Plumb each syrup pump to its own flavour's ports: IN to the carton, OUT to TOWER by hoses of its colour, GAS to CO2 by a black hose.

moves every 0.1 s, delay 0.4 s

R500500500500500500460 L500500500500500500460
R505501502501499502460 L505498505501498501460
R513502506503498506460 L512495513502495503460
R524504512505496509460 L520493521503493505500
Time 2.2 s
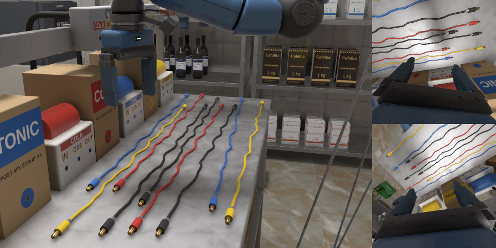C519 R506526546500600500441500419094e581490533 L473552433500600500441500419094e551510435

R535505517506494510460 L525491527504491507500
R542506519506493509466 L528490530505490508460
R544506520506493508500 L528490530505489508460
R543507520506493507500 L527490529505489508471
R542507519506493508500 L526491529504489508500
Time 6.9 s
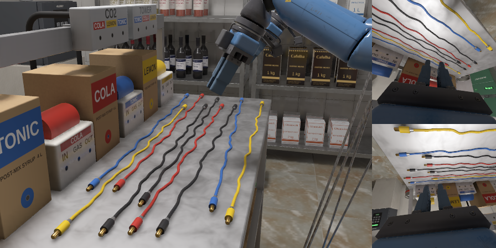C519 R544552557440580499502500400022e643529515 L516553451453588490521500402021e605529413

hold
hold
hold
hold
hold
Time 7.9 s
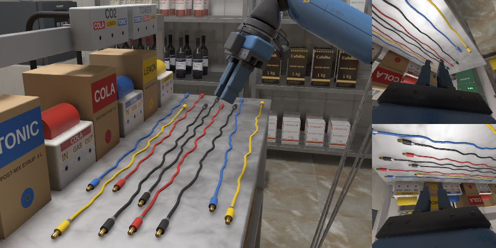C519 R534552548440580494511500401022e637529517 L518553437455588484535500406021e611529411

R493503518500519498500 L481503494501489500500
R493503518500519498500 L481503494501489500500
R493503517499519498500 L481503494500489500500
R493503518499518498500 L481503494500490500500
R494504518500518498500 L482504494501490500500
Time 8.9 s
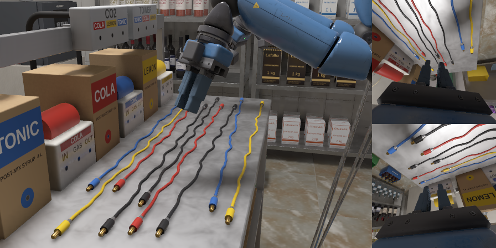C519 R526556567455584529445500416022e624531524 L498557431465589471568503427021e589531422

R494503516498518499500 L481503494501490501500
R495503516498519499500 L482503494501489500500
R495503516499519499500 L482503494501489500500
R494503516499518499500 L481504495501490501500
R494503516498518499500 L481504495501490501500
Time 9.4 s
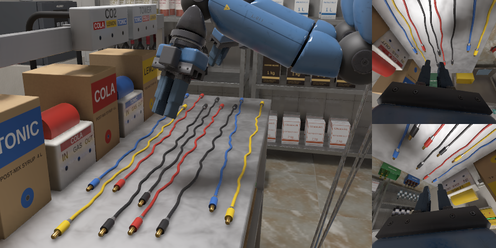C519 R522558576470586541420500440022e612531528 L487559427471589466582505443021e577530425

R494503516498518499500 L480505495501489500500
R493504516498518500500 L478507496501489500500
R493504516498518500500 L477510496501490501500
R492505515498518500500 L477512497501491501500
R491507515498518500500 L478513499501493501500
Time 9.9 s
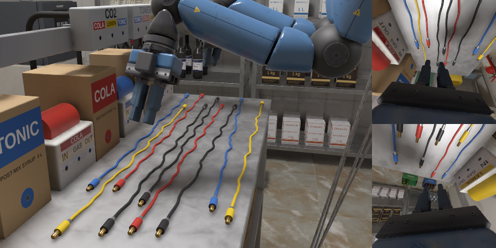C519 R519560585487588546404500473022e599528533 L476561424479590462592506461021e565526428

R490509516498518500500 L480515500501494500500
R487514517498518500500 L483517502
R482520516498517500500 L484518504500499501500
R478527513499511500500 L484519504
R478531509 L485518504
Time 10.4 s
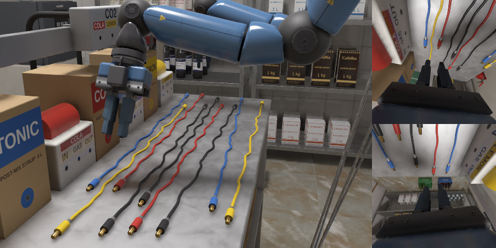C519 R514564594504590544400500508022e585523539 L464569423485591460597506477021e551520430

R483525505500500501500 L489514503
R488516502 L494509502
R495508500 L498504501
R499502499
hold
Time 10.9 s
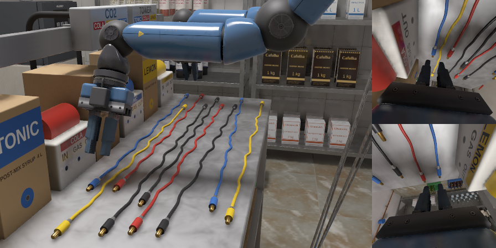C519 R503578601512590541403501526022e569512546 L455579425485590460597507478021e542515432

hold
hold
R498513501501500506500 L497507490500501498500
R496524502502499510500 L495514479499502496500
R497523502502499507500 L494516476499502495500
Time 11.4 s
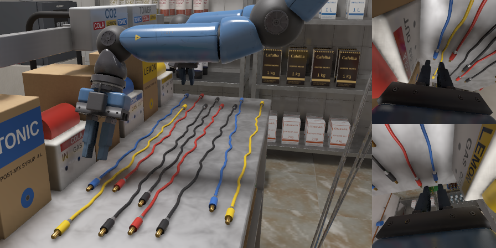C519 R502580601511591541403500525022e568511547 L455580425484590460597507478021e541514432

R498517501 L495516478499501496500
R499513500 L497515486
R500509500 L499514496
R503506499498500495500 L500511500500501500500
R507503499497500490500 L501507501
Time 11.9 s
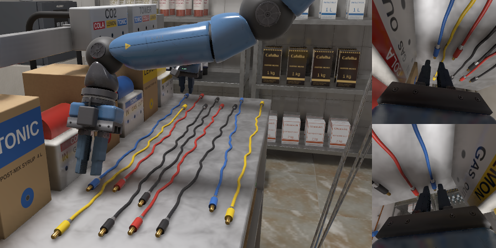C519 R500589602501590543403490524022e569512547 L453587415489591459597501476021e534509429

R505500499498500492500 L500504500500500500500
R502500499 L500503502
L502501508
L505499516
L506499519
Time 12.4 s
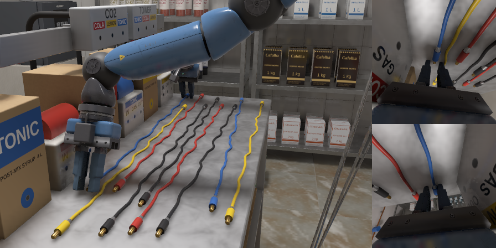C519 R502593601510591541403500524022e563506549 L452592414490591459597500475021e531506429

L505500518
L502500511
hold
hold
hold
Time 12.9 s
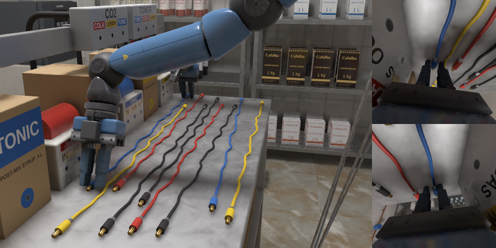C519 R502593601511591541403500524022e562506549 L454593422490591459597500475021e532506432

R501499500500500500479 L501499499500500500479
hold
R500500500
L500500500
hold
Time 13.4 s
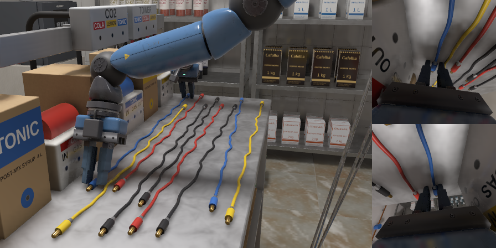C519 R502593601511591541403501524022e563506549 L454593423490591459597500475021e532507433

hold
hold
hold
R503488497500499500500 L504488501500501500500
R506475494500497500500 L508476502500503500500
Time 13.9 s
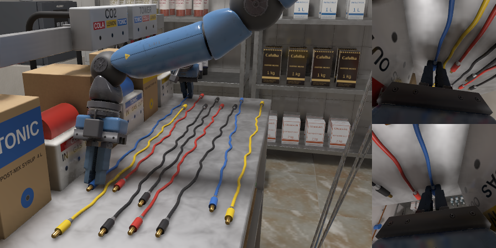C519 R502593601511591541403501524012e562506549 L455593423490591459597500475012e532506433

R511470490500493500500 L514471503500507501500
R514469486500489500500 L519470504500511501500
R517472484500487500500 L522472504501513501500
R517477483500485500500 L523476505501515501500
R515481481500482499500 L522480507500517501500
R512485479500482499500 L521483509500518501500
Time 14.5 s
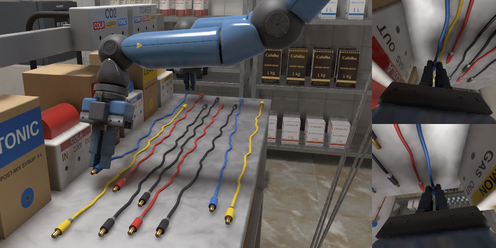C519 R506581597506591541401500514013e576517543 L460581424484591461594501465012e547518431

R508488477500482500500 L519483510501518501500
R504491474500482500500 L517482512502518502500
R500494472499482500500 L517482514502518501500
R497496470499482500500 L516482514501517501500
R494497468500483500500 L514482515501517501500
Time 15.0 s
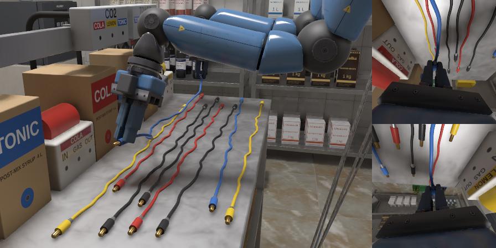C519 R513571586492591541402500481013e592526535 L471569429471591470578504437012e566526428

R491498466500483500500 L513482517501518501500
R490500465499482500500 L512482517502518500500
R489500464499482500500 L512482517502517500500
R489499465500482500500 L512481518502517501500
R490500465500482500500 L513481518502518500500
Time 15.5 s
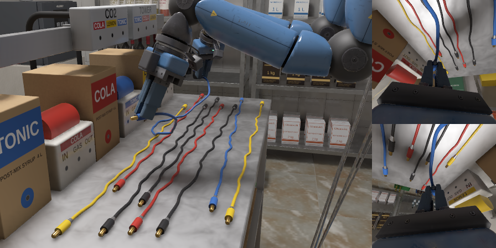C519 R511568569479591536414500449013e600529530 L480559437460590484552508415012e577529425

R490500465499483500500 L513481518502518500500
R490499464499483500500 L513481518502517500500
R489499464499482500500 L512481518502517500500
R489501465499482500500 L512481519502518500500
R486503466500482500500 L510481520502518499500
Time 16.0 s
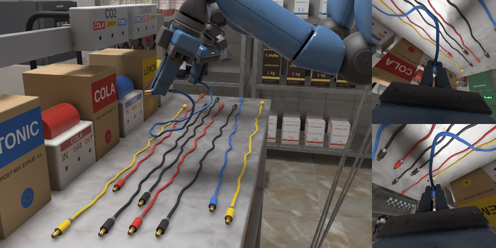C519 R505568549468591527436500423013e602529527 L487549447457590502520511403012e581530425

R481505467500482500500 L507481520502517499500
R475509475499485499500 L497483519502515499500
R469516489499491499500 L483488519501512499500
R469517500 L475493515501507500500
R477513504500499501500 L477497510
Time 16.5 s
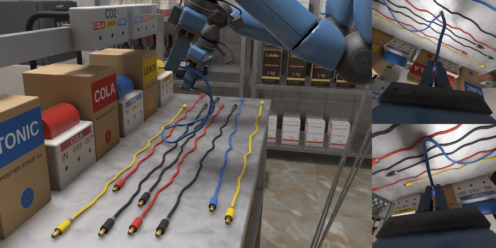C519 R498569529461591514466500406013e599528524 L493538458461590519486515402012e578530426

R487507504 L485499505
R496502502 L495499501500500500500
hold
hold
hold
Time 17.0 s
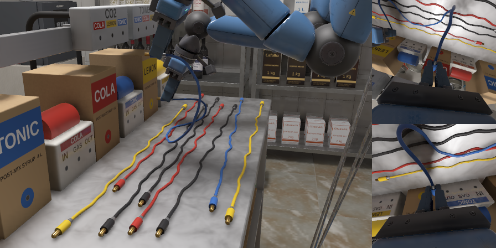C519 R484577527461592510475500403013e587525524 L482535465464590525475516405012e567527430

R500501500
hold
hold
L501499500
hold
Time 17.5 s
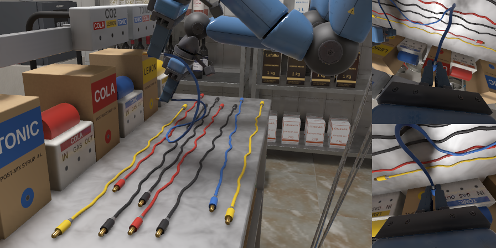C519 R484577527461591510475500403013e587525524 L482534465464590525475516405012e566526430

hold
hold
L500499500
hold
hold
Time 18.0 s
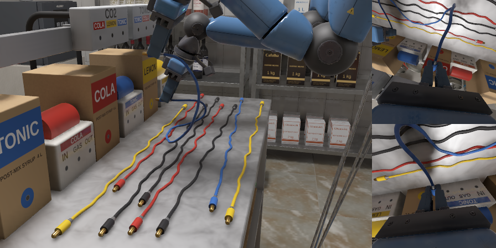C519 R484577527461591510475500403013e587525524 L483534465464590525475516405012e566526430

R494505492
R488511484
R485513482 L500500500
R486512483
R487509490
R489505496
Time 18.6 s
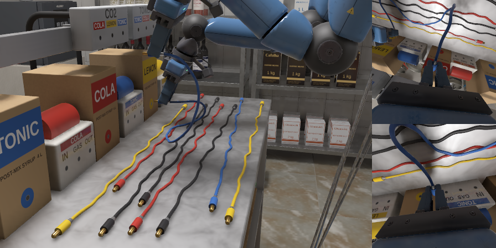C519 R482579524461591510474500403013e584523523 L483534465464590525475516405012e566526430

R489502501
R490502503
R489500503500500501500
R489499503500500502500
R490498503 L500500500
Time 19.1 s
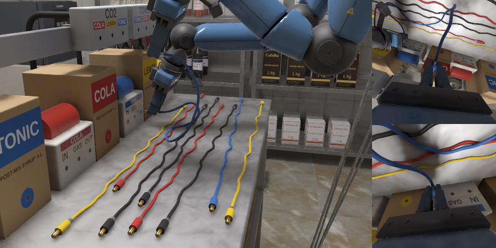C519 R474584519461591510474500403013e576519521 L483534465464590525475516405012e566526430

hold
hold
hold
R490498502
R486497503501500503500
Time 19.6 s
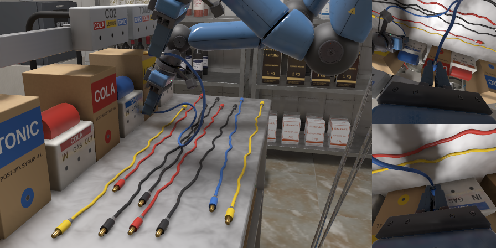C519 R472584520461591510475500403013e573517521 L483534465464590525475516405012e566526430

R484497504501500504500
R482496504501500505500
R483496504
R482495504
hold
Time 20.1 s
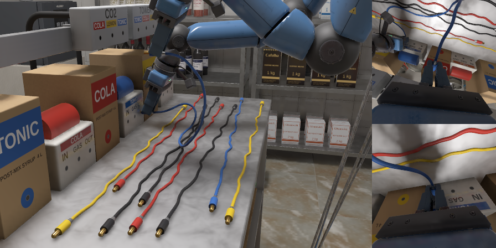C519 R471584521461591510475500403013e571516521 L484534465464590525475516405012e566527430

hold
hold
R489497503501500504500
R495498501500500503500
R498499500500500501500
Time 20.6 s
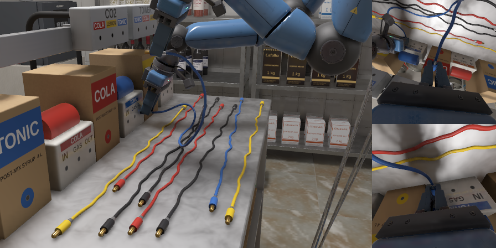C519 R470584521462592510475500403013e570516521 L484533465464590525475516405012e566526430

R501500500
hold
R499499500
hold
hold
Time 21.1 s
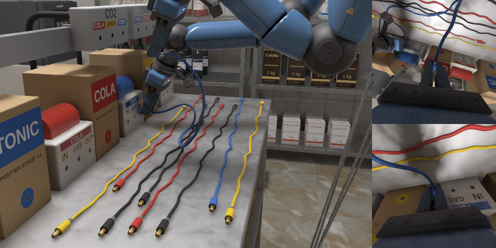C519 R470584521461592510475500403013e572517521 L482534465464590525475516405012e566526430

hold
R500500500500500500510
R500500500500500500509
hold
hold
hold
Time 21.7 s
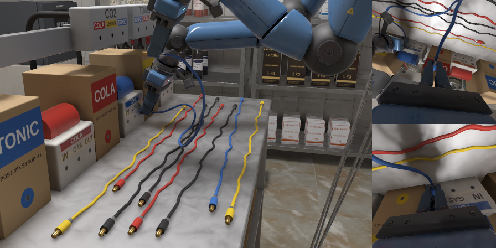C519 R470584521461591510475500403013e572517521 L483534465464590525475516405012e566526430

hold
R506490498 L500497508
R512481499500501500500 L499494518
R523481510500503500500 L498491526
R534486522500505500500 L498489531
R539491530500506500500 L498488533
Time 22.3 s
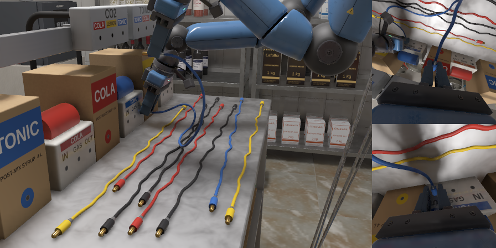C519 R471583520461591510475500403022e573518521 L482534466464590525475516405012e566526430

R541494535500507500500 L498489533
R542495536500508501500 L498489533
R542496536501508501500 L497489532
R542496536501508500500 L497489532
R542496536501508500500 L498489533
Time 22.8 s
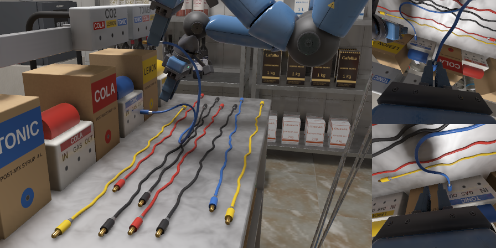C519 R489575532462591514466500406022e591526525 L481528483464590525475516405012e559523439

R541496536500507500500 L498489532
R539496535500507500500 L498489531
R530497526501506500500 L498491524
R520498517501504500500 L498494515
R510498508 L499497507
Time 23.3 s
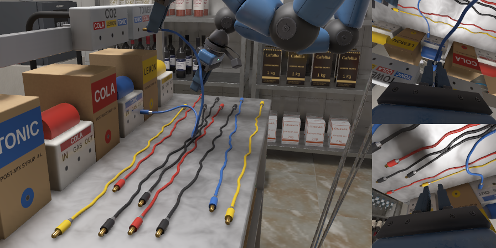C519 R512573553463591519453499412022e612531527 L479522501464590525475516405012e553516449

hold
hold
hold
L500500500499500500500
hold
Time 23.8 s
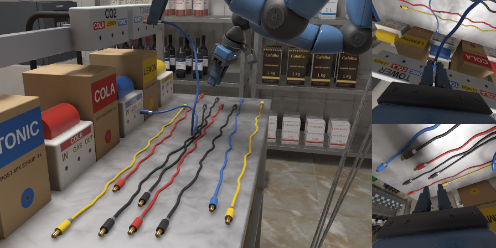C519 R522572561464591522447500415022e619531526 L478520509464590525475516405012e551513454

R500500500 L501499500
hold
L500500501
L499504510
L499508520501500501500
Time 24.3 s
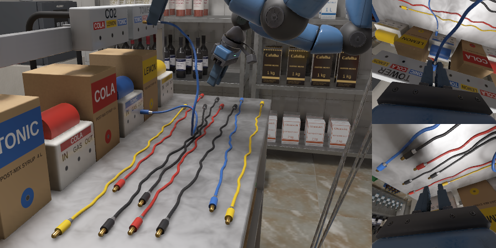C519 R522572561464591522447500415022e619531526 L478520509464590524475515404012e551513454

L499510524
L498509523500500501500
L495506516
L492504509
L490503504
L489502502
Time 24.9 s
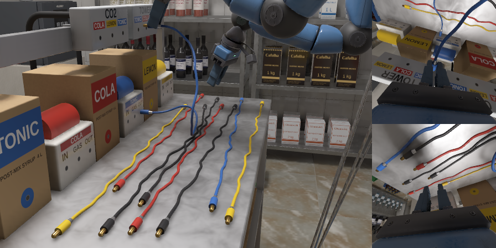C519 R522572561464591522447500415022e619531526 L478523517463590524475516405012e551511458

L489501502501500501500
L489500503
L492499502
L494499501500499502500
hold
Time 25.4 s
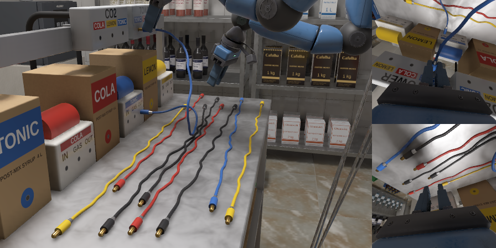C519 R522572561464591522447500415022e619531526 L473526521463590524475516405012e548509460

hold
L491499502
L486499502502499502500
L484499503502499503500
L482499503
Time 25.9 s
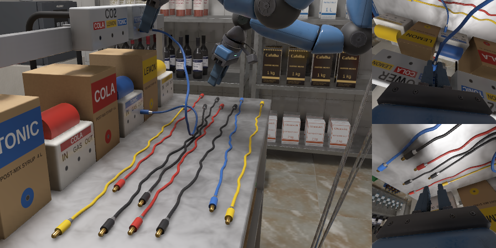C519 R522572561464591522447500415022e619531526 L472526522462590524475515404012e547508460

L484499503501499504500
L483499503
L482499503
hold
hold
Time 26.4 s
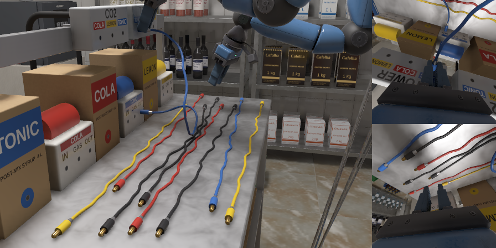C519 R523571561464590522447500415022e619531526 L470526522463590524475516404012e546507461

L489499502501500503500
L495499501501500502500
L499499500501500501500
L501499499500500500500
hold
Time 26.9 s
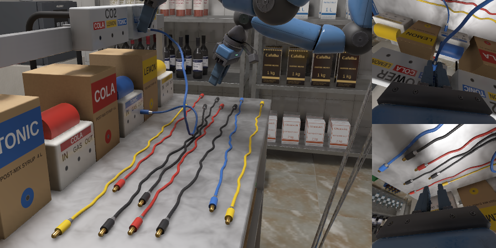C519 R523571561464590522447500415022e619531526 L470526522463590524475515404012e546507461

L500499500
hold
hold
hold
L500500500500500501510
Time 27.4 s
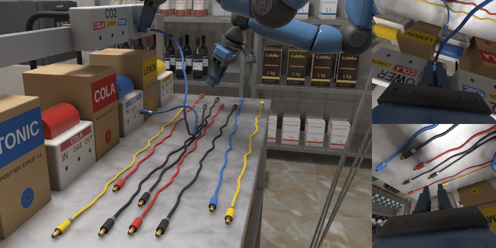C519 R521572561464591522447500415022e618531526 L470526522463590524475516404012e546507461

L500500500500500501509
hold
hold
hold
hold
L501499499
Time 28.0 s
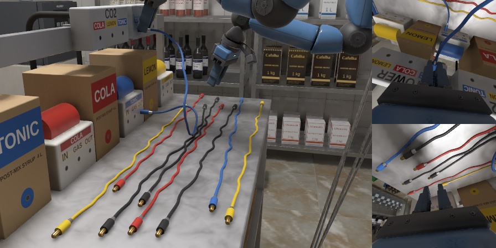C519 R522572561464591522447500415022e619531526 L470526522462589524475515404012e547507461

hold
hold
L500500500
hold
hold
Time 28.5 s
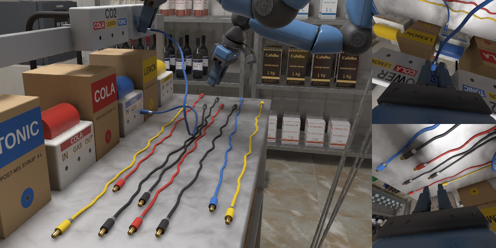C519 R522572561464591522447500415022e619531526 L470525522462589524475515404021e547508461

hold
R501499501500504500500 L505491497
R502498501500507500500 L509484492500499500500
R502497501500510500500 L509489478499494500500
R503496501500512500500 L507498463499489500500
R503496501500513500500 L504507453499485500500
R503496501500513500500 L501514449498483500500
R503497501500513500500 L500517448498483500500
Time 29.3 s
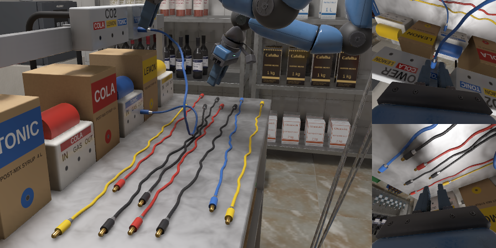C519 R522571561466591525441500419022e618531526 L473521519462589523477515404021e548509459

R503497501500513500500 L500517449498483500500
R503497501500513500500 L500517449498482500500
R503496502500513500500 L501517449498482500500
R503496502500513500500 L501517448498482499500
R504496501500513500500 L501517448498482499500
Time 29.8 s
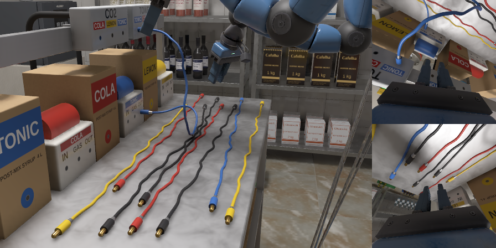C519 R524570562473591532423500436022e616531526 L474527492457590509506513401021e555518447

R504496500500513500500 L501517449498483499500
R503497501500513499500 L501517449498483499500
R503497501500513499500 L501517449498482499500
R503497501500513500500 L502517449498482499500
R504497501500513500500 L502517449498483499500
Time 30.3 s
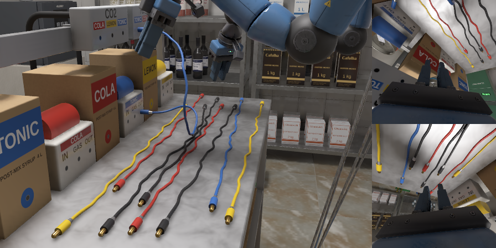C519 R526568563482591538409499458022e613531526 L475537464458590491539510409021e562524436

R503497501500513500500 L502516449498483499500
R503498500500513500500 L502517450498482499500
R504499500500513500500 L502517450498482499500
R504500501500513500500 L503516450499483499500
R503500501500513500500 L503516450499483499500
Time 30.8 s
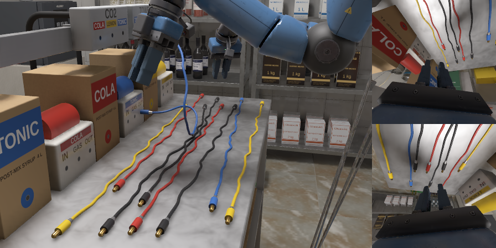C519 R527566563492591541402500482022e608530527 L476547435465591475568506427021e566527428

R503501501500512500500 L503518451499483498500
R503504500500512500500 L502519453499483498500
R504509500500513500500 L502523458499485499500
R503515500500512500500 L502528465499488499500
R502523500500507500500 L501534479499493499500
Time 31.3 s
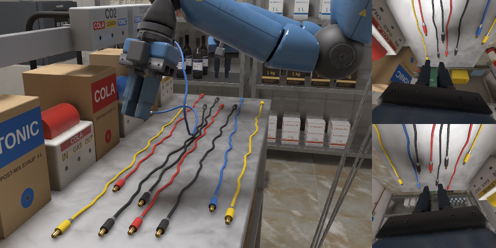C519 R529566564503591542400500507022e604530527 L478556407478591464588503453021e566527422

R501527500 L501537491499497500500
R501522500 L501530498
R501514500 L501519500
R501507500 L500509501
R500502500
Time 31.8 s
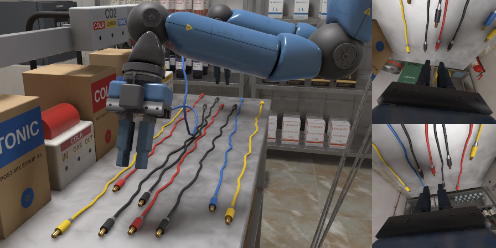C519 R530575564511591541403500526022e603529528 L479573389489591459597500474021e565526419

hold
L500499500
hold
hold
R498513502500501500500 L502513497
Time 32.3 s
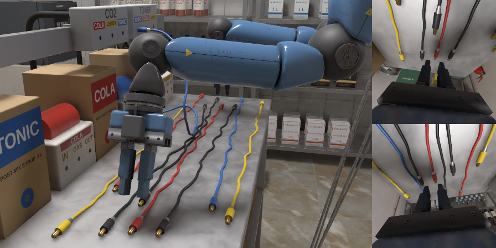C519 R531580564511591541403500526022e603529528 L479580388489590459597500474021e565527419

R496526503 L504526495501501500500
R497525502500501500500 L503525497
R499517501 L500517500500501500500
R500512500 L500512500
R500509500 L500509500
hold
